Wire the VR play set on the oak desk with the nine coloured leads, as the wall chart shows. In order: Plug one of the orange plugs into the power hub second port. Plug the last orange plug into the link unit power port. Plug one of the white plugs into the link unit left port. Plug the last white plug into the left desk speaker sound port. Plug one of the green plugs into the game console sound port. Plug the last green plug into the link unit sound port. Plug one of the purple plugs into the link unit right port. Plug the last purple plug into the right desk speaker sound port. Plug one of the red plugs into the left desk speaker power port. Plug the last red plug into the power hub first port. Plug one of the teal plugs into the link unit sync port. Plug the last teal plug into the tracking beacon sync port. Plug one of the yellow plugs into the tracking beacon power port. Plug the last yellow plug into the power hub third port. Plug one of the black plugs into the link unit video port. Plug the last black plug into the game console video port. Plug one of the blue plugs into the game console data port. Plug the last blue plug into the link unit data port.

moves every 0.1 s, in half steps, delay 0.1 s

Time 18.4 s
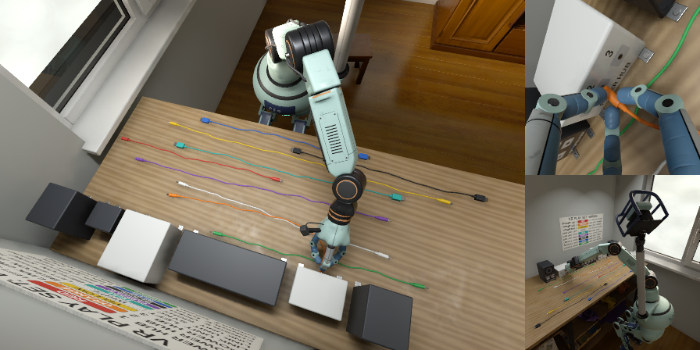C566 R533705274477567430520574565022t500481647i516509646m484509646e523621389

R507510519463500511500i501501500m499501500
R507512517464500512500
R506510515465500510500t500505498i494496497m506497497
R506508513469500509500t500502500i498498500m502499500
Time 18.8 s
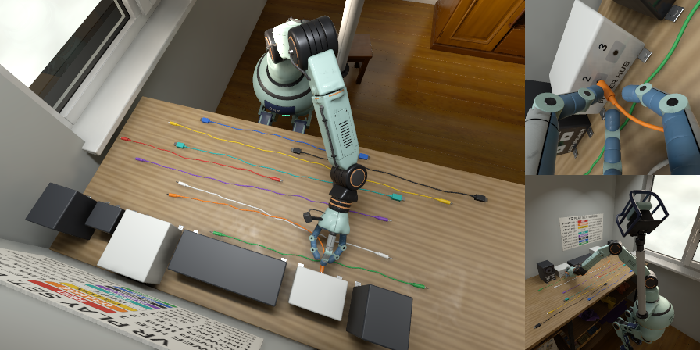C566 R535707277473545415513589543022t500481646i516510646m483510646e525621390

R504504507481500506500t500505498i493496497m507496497
Rt500510495i487492493m513492493
R500500500498500501500t500501500i498499500m502499500
Rt500495503i506504504m494503504
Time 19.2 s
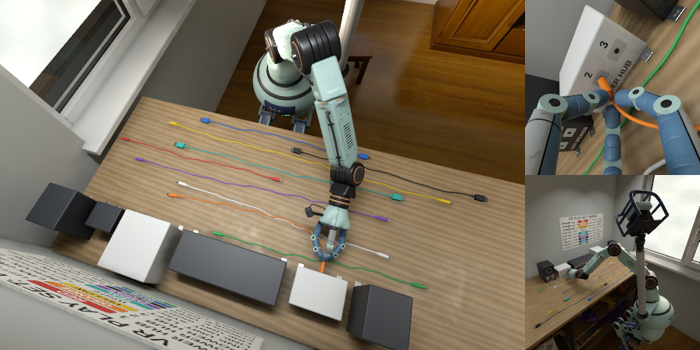C566 R535707278473537411511593536004t500489643i509504643m491504642e526622389

Ri509506505m492506505
Ri506504503m495503503
Rt500504500i497498500m503498500
Rt500507497i490494495m510494495
